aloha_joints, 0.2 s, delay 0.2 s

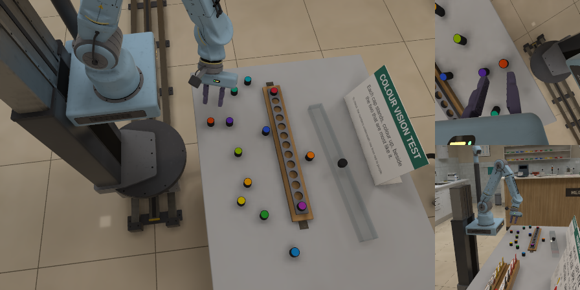R joints 9 22 -4 140 -69 44 -41, 344 -163 89, -18 -51 -84, -94 34 0, 33. Torso joints 524. Base. Camera 320 -659 837, 4 42 -91, 99 -13 -2
[0.150, 0.385, -0.062, 2.441, -1.196, 0.767, -0.723, 0.46, 0.524, 0.000, 0.000, 0.000]

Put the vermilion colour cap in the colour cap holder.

[0.151, 0.402, -0.072, 2.449, -1.221, 0.741, -0.685, 0.46, 0.524, 0.000, 0.000, 0.000]
